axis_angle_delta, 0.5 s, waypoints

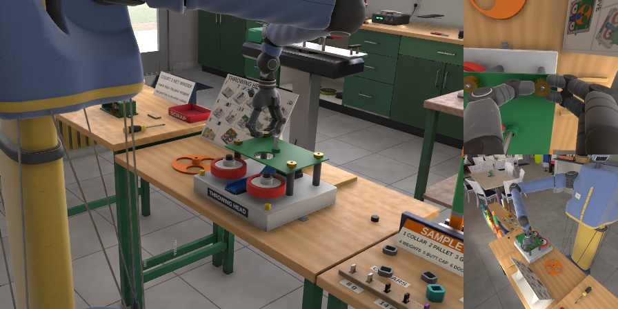R 645 -130 919, 0 0 -100, 100 5 0, 17, tips 0 -21 157, 15 18 159, -15 19 159. Base. Camera -516 -1518 1548, 55 75 -36, 81 -58 3

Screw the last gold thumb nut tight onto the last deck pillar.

position: 0.3 -0.3 -0.1; rotation: 0.00 0.00 1.00 38.5; gripper: 2.6; thumb: 0.0 -0.5 0.0; index: 0.0 0.4 0.0; middle: 0.0 0.4 0.0
base: 0.0 0.0 0.0
